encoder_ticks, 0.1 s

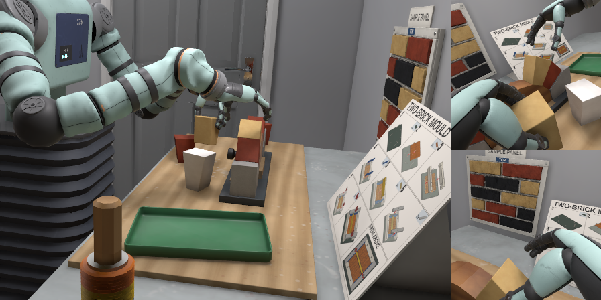R joints 39 46 -21 103 73 -62 66, 569 -157 1059, 14 64 -75, 98 0 18, 74, tips 12 -5 104, 17 83 105, 3 82 105. L joints 32 13 -26 114 54 -91 68, 461 -19 998, -1 -50 -87, -95 27 -14, 45, tips 12 -9 105, 18 -66 105, 3 -67 105. Torso joints 304. Base. Camera 648 -1187 1268, -11 95 -27, 99 14 6
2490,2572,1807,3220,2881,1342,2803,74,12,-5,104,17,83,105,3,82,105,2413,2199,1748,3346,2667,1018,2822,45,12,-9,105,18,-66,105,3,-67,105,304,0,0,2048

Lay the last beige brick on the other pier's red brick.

2524,2595,1794,3219,2948,1296,2727,74,12,-5,105,17,83,105,3,82,105,2399,2207,1810,3356,2692,1032,2863,30,14,-27,103,18,-55,104,3,-59,104,304,0,0,2048
